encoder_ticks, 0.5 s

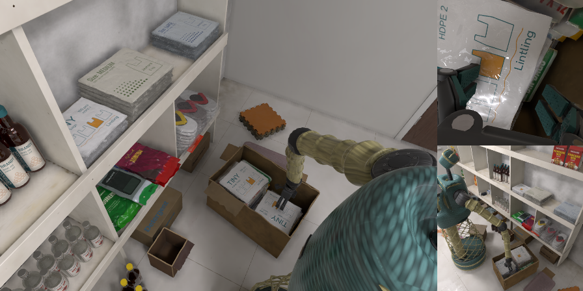R joints 46 35 6 50 -101 21 -110, 323 -676 250, 0 3 -100, 0 -100 -3, 105. Torso joints 708. Camera 273 350 1782, 31 -57 -76, -83 -55 8
2572,2449,2111,2621,904,2288,801,105,708

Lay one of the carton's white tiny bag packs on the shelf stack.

2530,2417,2083,2555,886,2313,880,91,708
